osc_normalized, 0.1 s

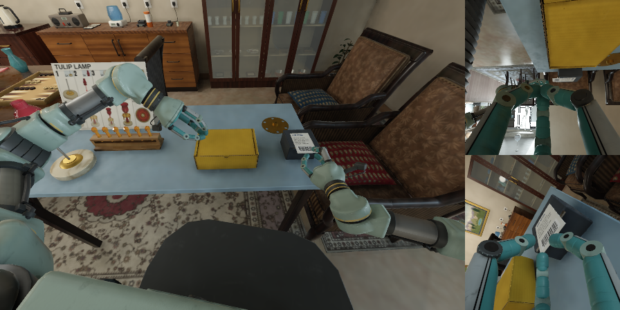R 542 -210 101, 97 18 -17, -17 -3 -99, 22, tips 0 -19 146, 17 9 146, -17 9 147. L 493 169 189, 5 -73 -68, 84 40 -36, 0, tips 0 5 145, 5 -7 147, -9 -4 147. Base. Head 9 47. Camera 90 2 543, 67 11 -73, 16 -99 -1

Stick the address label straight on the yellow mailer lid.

[0.036, 0.009, -0.020, 0.000, 0.000, 0.000, 0.69, 0.000, 0.000, 0.000, 0.000, 0.000, 0.000, 0.000, 0.000, 0.000, 0.000, 0.000, 0.000, 0.000, 0.000, 0.000, 1.00, 0.000, 0.000, 0.000, 0.000, 0.000, 0.000, 0.000, 0.000, 0.000, 0.000, 0.000, 0.000, 0.000, 0.000]
